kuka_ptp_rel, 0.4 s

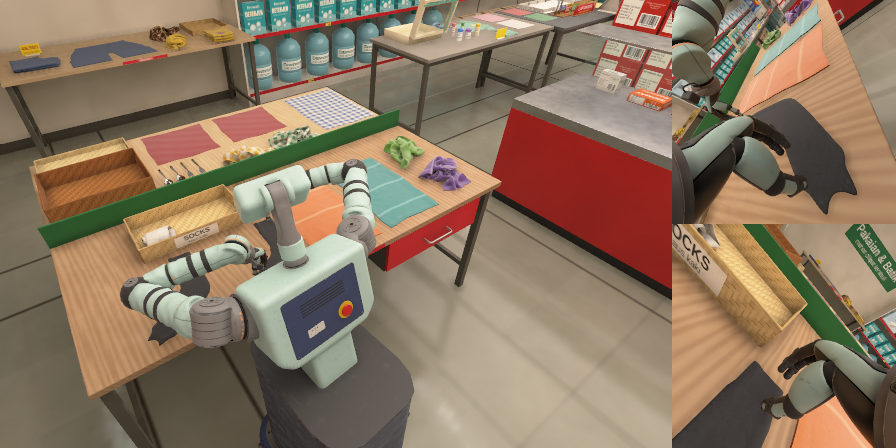R joints 101 69 -85 105 -142 72 -126, 632 -204 809, 0 0 -100, 100 -5 0, 38, tips 13 14 105, 18 65 105, 4 64 106. L joints 86 42 -65 134 78 -90 78, 391 -32 810, 0 0 -100, -54 84 0, 40, tips 13 -12 105, 18 -64 105, 4 -64 105. Torso joints 111. Base. Camera -509 396 1814, 58 -50 -64, -65 -76 0

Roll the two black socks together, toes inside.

R: PTP_REL {A1 -3.29, A2 -1.80, A3 -0.71, A4 -1.38, A5 -3.11, A6 -2.45, A7 2.79}
R: GRIP(38.2)
L: PTP_REL {A1 -5.03, A2 -0.44, A3 -2.18, A4 0.22, A5 -5.80, A6 3.05, A7 -5.07}
L: GRIP(38.3)
L: SET_thumb({thumb_x 0.0, thumb_y 3.7, thumb_z 0.5})
L: SET_index({index_x 0.0, index_y -3.6, index_z 0.5})
L: SET_middle({middle_x 0.0, middle_y -2.2, middle_z -0.1})
